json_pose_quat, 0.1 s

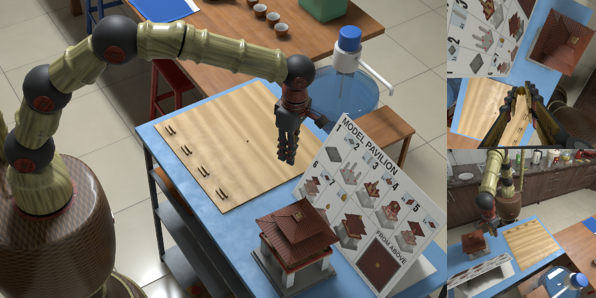R 649 -280 261, 0 0 -100, -87 -49 0, 17. Camera 22 -1242 1507, 28 62 -73, 91 -42 -1
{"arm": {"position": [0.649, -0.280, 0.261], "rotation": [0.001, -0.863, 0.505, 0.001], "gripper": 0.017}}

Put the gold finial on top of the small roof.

{"arm": {"position": [0.630, -0.334, 0.270], "rotation": [-0.003, -0.857, 0.516, -0.003], "gripper": 0.010}}
